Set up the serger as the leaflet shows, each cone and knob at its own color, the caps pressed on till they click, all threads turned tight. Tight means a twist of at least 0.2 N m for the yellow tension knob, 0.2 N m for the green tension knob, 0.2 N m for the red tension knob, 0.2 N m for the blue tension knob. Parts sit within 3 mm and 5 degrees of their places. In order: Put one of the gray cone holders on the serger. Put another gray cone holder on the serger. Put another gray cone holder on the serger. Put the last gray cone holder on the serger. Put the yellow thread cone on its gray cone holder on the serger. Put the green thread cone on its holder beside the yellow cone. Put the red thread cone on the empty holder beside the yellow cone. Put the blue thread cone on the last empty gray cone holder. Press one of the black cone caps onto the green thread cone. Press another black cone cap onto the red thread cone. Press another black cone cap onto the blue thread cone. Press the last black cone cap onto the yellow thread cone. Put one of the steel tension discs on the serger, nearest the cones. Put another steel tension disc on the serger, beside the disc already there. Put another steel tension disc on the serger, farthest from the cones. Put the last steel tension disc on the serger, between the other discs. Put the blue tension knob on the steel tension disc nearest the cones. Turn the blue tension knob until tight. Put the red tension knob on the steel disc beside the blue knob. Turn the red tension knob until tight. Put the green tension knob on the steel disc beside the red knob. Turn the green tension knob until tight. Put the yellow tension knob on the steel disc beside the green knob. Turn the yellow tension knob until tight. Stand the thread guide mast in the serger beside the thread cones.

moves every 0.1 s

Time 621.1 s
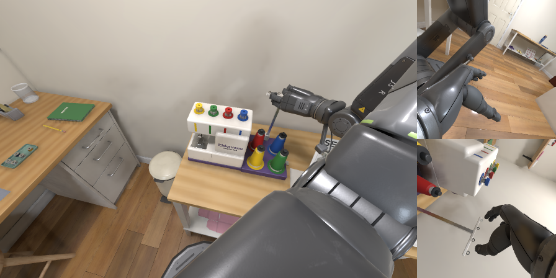C549 R569588372521533592403500522071t515504624i523590626m507590625r490540566l479539559e582494307 L443721165511547412401503489096t515512623i521394624m504394625r487393622l472396602e433632187 E463549

hold
hold
B497504500
B488514500
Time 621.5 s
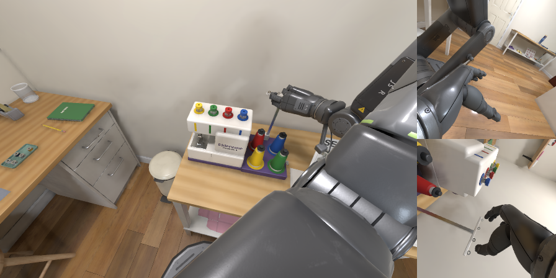C549 R569588371521533592403500522071t515504624i523590626m507590625r490540566l479539559e582494306 L443721164511546412401502489096t515512623i521394624m504394625r487393622l472396602e433632187 E463549

B478527500
B471536500
B469539499
B472534499
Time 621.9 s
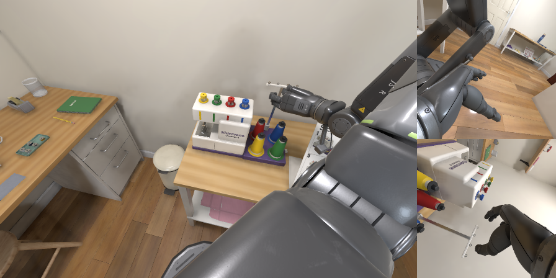C549 R569587371521532592403500522071t515504624i523590626m507590625r490540566l479539559e582494310 L443721165511547412401503489096t515512623i521394624m504394625r487393622l472396602e433632191 E463549

B482522500
hold
hold
hold
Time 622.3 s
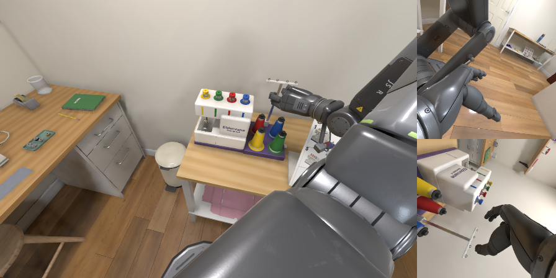C549 R569589373521533592403500522071t515504624i523590626m507590625r490540566l479539559e582495308 L443721165511547412401503488096t515512623i521394624m504394625r487393622l472396602e433632187 E463549

hold
hold
R498495494
hold
